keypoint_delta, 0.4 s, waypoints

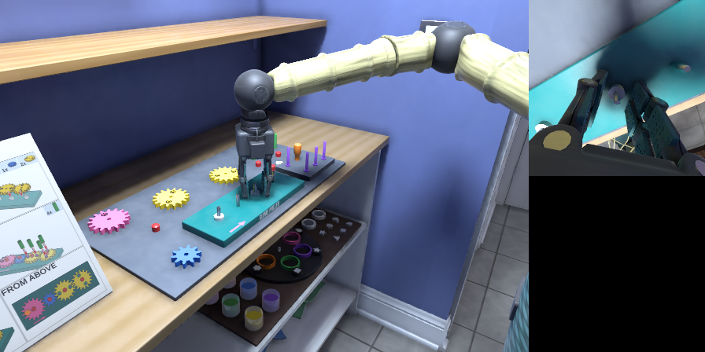R -20 438 809, 0 100 0, 99 0 16, 37. Base. Camera 491, 0 45 89, 100 0 0

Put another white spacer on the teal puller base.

R512455531500499497499499501 B500500500
